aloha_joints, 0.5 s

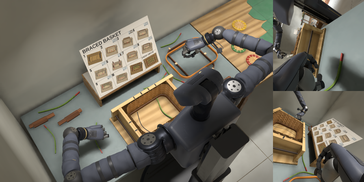R joints 90 89 -100 110 138 -48 -69, 440 -314 962, 13 29 -95, 40 86 31, 0, tips 17 38 106, 19 50 107, 7 44 68, -10 42 60, -21 40 54. L joints 63 79 -91 101 133 -60 -139, 393 308 817, 34 -33 -88, 62 79 -6, 9, tips 18 -30 107, 18 -64 108, 6 -43 74, -10 -40 66, -21 -39 59. Torso joints 669. Base. Camera -279 554 2410, 42 -30 -86, -59 -81 0
[1.095, 1.382, -1.592, 1.770, 2.329, -1.054, -2.432, 0.09, 0.018, -0.030, 0.107, 0.018, -0.064, 0.108, 0.006, -0.043, 0.074, -0.010, -0.040, 0.066, -0.021, -0.039, 0.059, 1.577, 1.562, -1.748, 1.915, 2.403, -0.841, -1.200, 0.00, 0.017, 0.038, 0.106, 0.019, 0.050, 0.107, 0.007, 0.044, 0.068, -0.010, 0.042, 0.060, -0.021, 0.040, 0.054, 0.669, 0.000, 0.000, 0.000]

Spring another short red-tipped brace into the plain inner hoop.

[1.095, 1.381, -1.592, 1.768, 2.329, -1.054, -2.433, 0.09, 0.018, -0.030, 0.106, 0.018, -0.064, 0.108, 0.006, -0.043, 0.074, -0.010, -0.040, 0.066, -0.021, -0.040, 0.060, 1.576, 1.560, -1.749, 1.914, 2.403, -0.839, -1.200, 0.00, 0.018, 0.040, 0.105, 0.019, 0.049, 0.106, 0.007, 0.044, 0.067, -0.010, 0.042, 0.060, -0.021, 0.040, 0.054, 0.669, -0.135, 0.000, 0.001]
